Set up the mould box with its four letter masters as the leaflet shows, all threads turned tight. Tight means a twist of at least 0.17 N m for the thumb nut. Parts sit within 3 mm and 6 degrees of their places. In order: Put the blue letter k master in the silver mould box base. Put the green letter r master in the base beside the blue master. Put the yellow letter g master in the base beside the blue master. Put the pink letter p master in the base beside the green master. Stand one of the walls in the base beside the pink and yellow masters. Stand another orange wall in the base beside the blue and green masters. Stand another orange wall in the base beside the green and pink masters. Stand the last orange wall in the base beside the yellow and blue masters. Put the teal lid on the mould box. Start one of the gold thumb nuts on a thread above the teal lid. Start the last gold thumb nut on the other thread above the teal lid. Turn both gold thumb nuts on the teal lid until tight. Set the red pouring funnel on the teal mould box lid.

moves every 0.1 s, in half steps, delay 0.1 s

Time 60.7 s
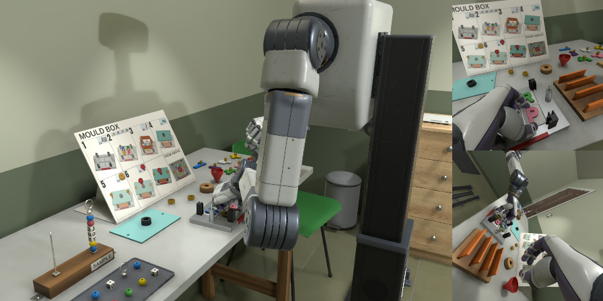C517 R524606599443582501449467421015t515532625i524561625m506562625r490540566l478539560e630576578 L506637540523587544589499455018t515476624i515430625m506456565r490458558l478459553e521591424

L500502502t500488497i502512497m500499498r499499498
Ll500499499
hold
Li501511498m500500499
hold
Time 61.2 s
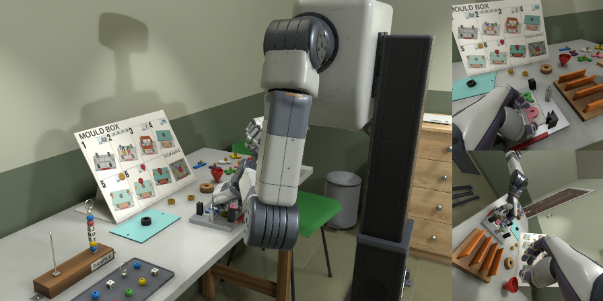C517 R524606599443582501449467421015t515532625i524561625m506562625r490540566l478539560e630576578 L506637540523587544589499455018t516475624i516430625m506455564r489457556l478458551e521591424

hold
R494504497491510495500 Lt500494499i501506499
R489508493481520492500 Lt500501500i500501500
R483512488472534485500 L500500500t500503500i500498500
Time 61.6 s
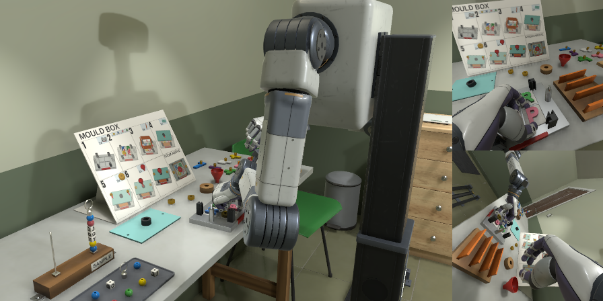C517 R524606599444583501448466422015t515532625i524561625m506562625r490540566l478539560e630576578 L506637540523587544589499455018t516475624i515429625m506455563r489457556l478458551e521591424

R480512486464546480500 L500494500t500505500i500496500
R476512485460552477500 L500484500i500495500
R476512483461554475500 L500470500t500503500
R476514485463556474500 L493440493500504504500t500503500i500499500m500501505r500500503l500501501e479494492
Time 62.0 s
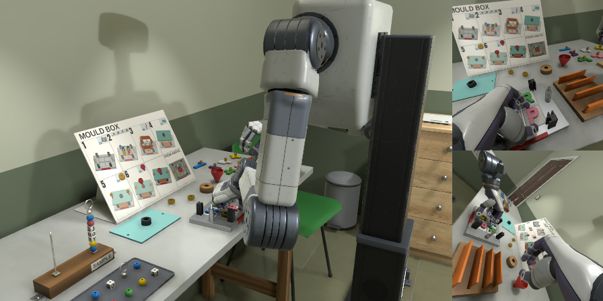C517 R521609596454589495424459449015t515532625i524561625m506562625r490540566l478539560e629578573 L506635540523587544589499455024t516479624i515426626m506455563r489457556l478458551e521591424

R476516483465558472500e483526458 L482410486499508510500m500501506r500502506l501503503e458488483
R474518485469558472500e470532448 L462398467498518518500m500500506r500501504l500501503
R474522481469558470500e457538441 L443398451495528524500m500500506r501503504l501501505
R474528483471560468500e445540433 L425410437492536531500i500499500m500501505r501502504l501501504
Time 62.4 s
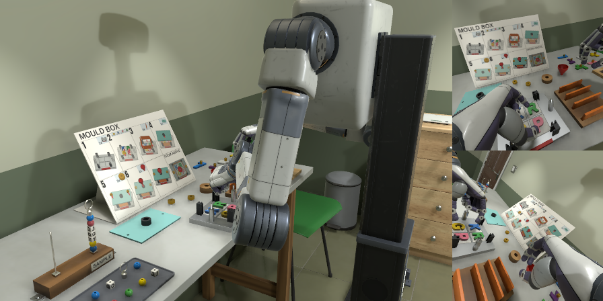C517 R516612593468594488406467491015t515532625i524561625m506562625r490540566l478539560e626583566 L503621537520589542587504450027t515482624i515425626m506456568r490459561l478460554e514588421

R474534483475558469500e436540430 L417424432490540533500m500501504l501501504
R478544485479554469500e439530439 L412436425488544535500r500500502
R481550490483546472500e456518467 L410444423486548535500r500499501
R489552493488532481500e482506498 L407450421484550536500l500500501
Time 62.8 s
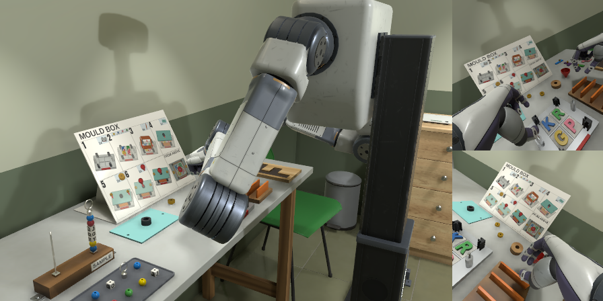C517 R512619589482596480406489532015t515532625i524561625m506562625r490540566l478539560e614590553 L487605524509594532568518429027t516482624i515424626m506457574r491460565l479461559e492573408

R494546497495518489500e502498516 L407456421484550534500
R500530500e508496515 L407458421480550532500
L407458421478550530500
R500502500500500500500 L416462428479544526500
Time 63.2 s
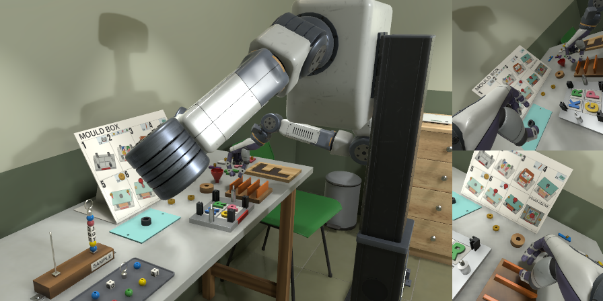C517 R510627588487597477412500547015t515532625i524561625m506562625r490540566l478539560e612591554 L467596508495598520535521409027t516482624i515424626m506457574r491460566l479461560e477545393

R500500500 L427464437482538520500
L451468458486528513500
L471474474491518507500
L489484489496510504500
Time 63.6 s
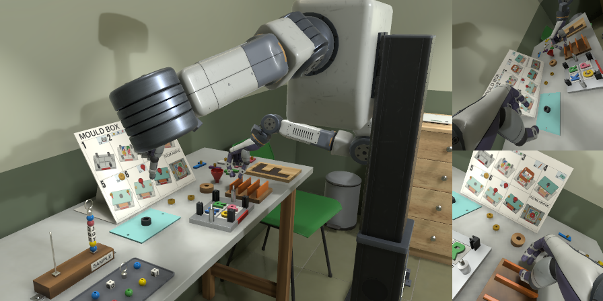C517 R510628588488597477412500547015t515532625i524561625m506562625r490540566l478539560e612591554 L452588495484598511506512401027t516482624i515424626m506457574r491460566l479461560e475526387

hold
hold
hold
R500514500
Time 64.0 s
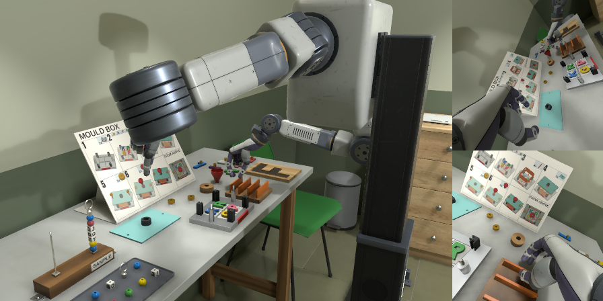C517 R510628588487597477412500547015t515532625i524561625m506562625r490540566l478539560e612591554 L451586494483598510503511401027t516482624i515424626m506457574r491460566l479461560e475526386

R500530500
R500536500
R500530500
R500516500
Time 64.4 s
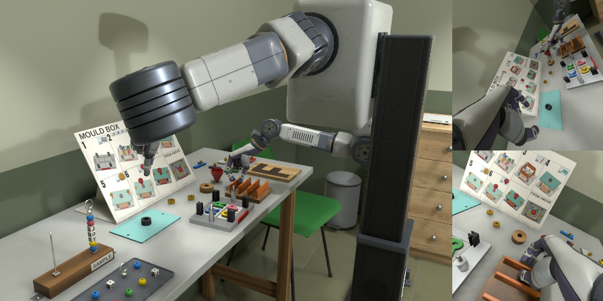C517 R510633588487597477412500547015t515532625i524561625m506562625r490540566l478539560e612591554 L451586494483598510503511401027t516482624i515424626m506457574r491460566l479461560e475526386

R500506500
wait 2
Rt500506500i500496500m500496500
hold
Rt500506500i500496500m500496500
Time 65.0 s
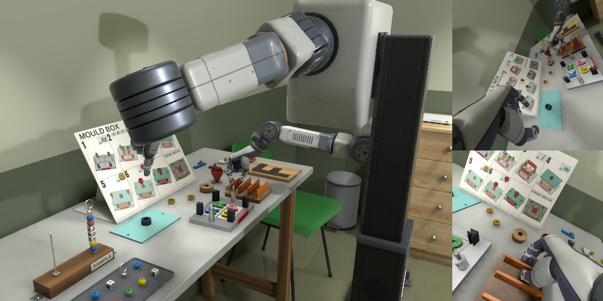C517 R510634588487597477412500547010t515534625i524560625m506560625r490540566l478539560e612591554 L451586494483598510503511401027t516482624i515424626m506457574r491460566l479461560e475526386

Rt500505500i500496500m500496500
Rt500505500i500496500m500496500
Rt500502500i500495500m500496500
Rt500504499i500499500m500500499
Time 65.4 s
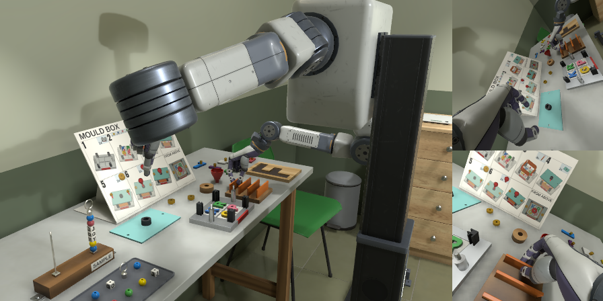C517 R510634588487597477412500547002t515538625i524556626m506556625r490540566l478539560e612591554 L451586494483598510503511401027t516482624i515424626m506457574r491460566l479461560e475526386

Rt501509497i499498499m500498499r500501498l501500498
R500482500t501511496r500500497
R500450500t501510497i499495498m500496499r500500497l501500497
R500418484r500500497
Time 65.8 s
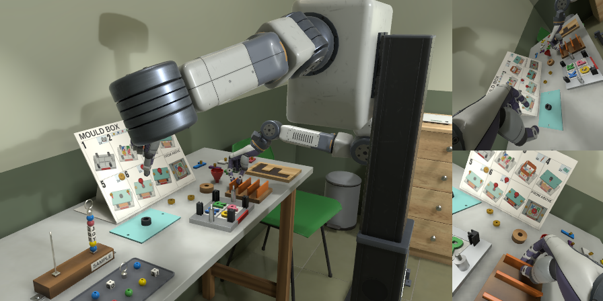C517 R510632588488597477412500547001t515540624i524557626m506557626r490540564l479539558e613591554 L451586494483598510503511401027t516482624i515424626m506457574r491460566l479461560e475526386

R499404456t501508498m500495498r500500497l500500498
R501412420498498500500r500500497l500500498e509498493
R503434390e516496480
R505460374498498502500r500501498l501501498e524492481
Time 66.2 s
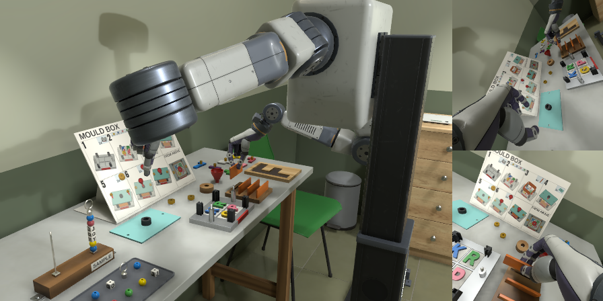C517 R510615578487597477412500547001t515540625i524556626m507556626r490540561l479539555e613590553 L451586494483598510503511401027t516482624i515424626m506457574r491460566l479461560e475526386

R501476367496498502500e526492483
R504492366496498502500e522492480
R503504367496496502500t501509497r500501498l500501499e519494478
R502520379e516496488
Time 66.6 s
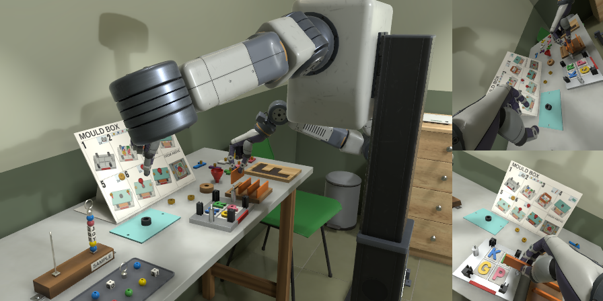C517 R511611552487596475411500546001t515540625i524556626m507556626r490541559l479540553e618589549 L451586494483598510503511401027t516482624i515424626m506457574r491460566l479461560e475526386

R501534405498498502500e513494489
R501542440
R501540472
R501528494
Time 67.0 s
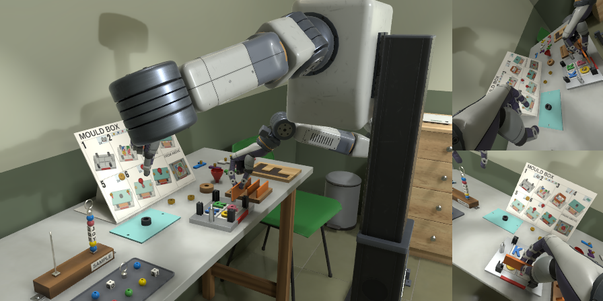C517 R511618535486596474411499545001t515540625i524556626m507556626r490541558l479541553e621588544 L451586494483598510503511401027t516482624i515424626m506457574r491460566l479461560e475526386

R500516500
R500504502
hold
hold
R504502498504504504500
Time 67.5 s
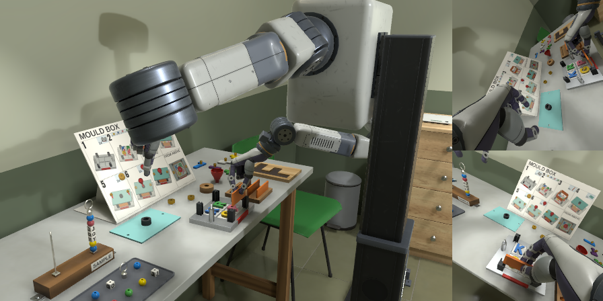C517 R511620535486596474411499545001t515540625i524556626m507556626r490541558l479541553e621588544 L451586494483598510503511401027t516482624i515424626m506457574r491460566l479461560e475526386

R508504497507506509500
R508506497
R504504498504502504500
hold
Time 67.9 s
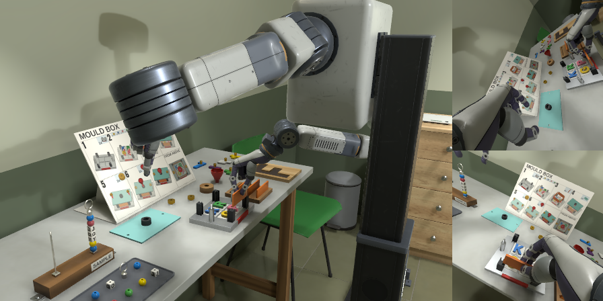C517 R512620534482596477412495547001t515540625i524556626m507556626r490541558l479541553e625586542 L451586494483598510503511401027t516482624i515424626m506457574r491460566l479461560e475526386

hold
hold
hold
R500502500
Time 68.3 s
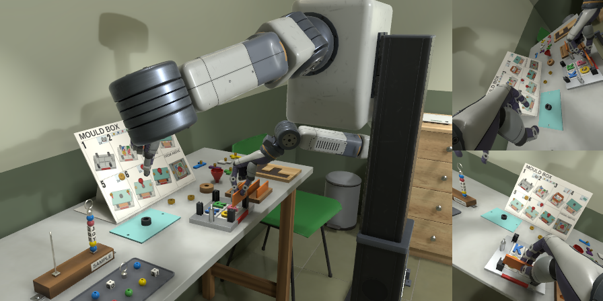C517 R512621534481596478412494548001t515540625i524556626m507556626r490541558l479541553e625586541 L451586494483598510503511401027t516482624i515424626m506457574r491460566l479461560e475526386

R500504500
R500506502
R500506502
R502504502
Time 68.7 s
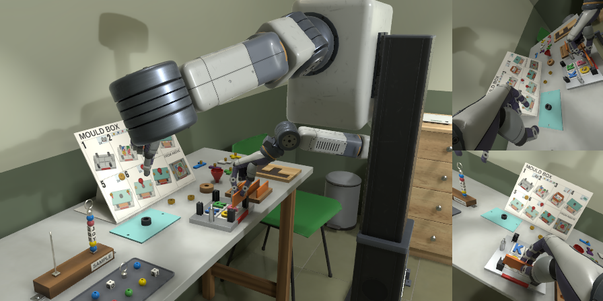C517 R512622535481596478412494548001t515540625i524556626m507556626r490541558l479541553e625586542 L451586494483598510503511401027t516482624i515424626m506457574r491460566l479461560e475526386

R502502502
R500504500500500498500
R500506500502500498500
hold
